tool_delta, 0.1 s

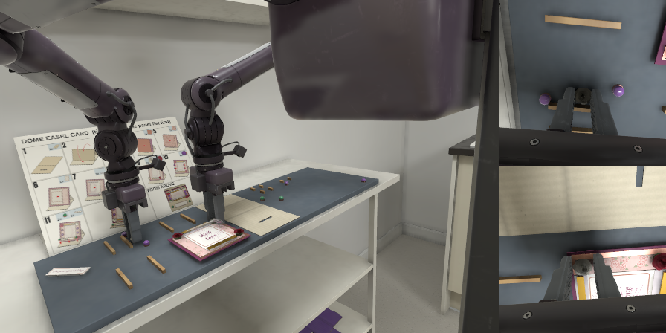R -105 279 662, 0 100 1, 67 1 -74, 24. L -286 288 620, 0 100 0, 66 0 -76, 18. Base. Camera 1221, -2 24 97, 100 8 0

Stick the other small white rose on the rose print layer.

R500500492500500500500 L500500493500500500497 B500500500
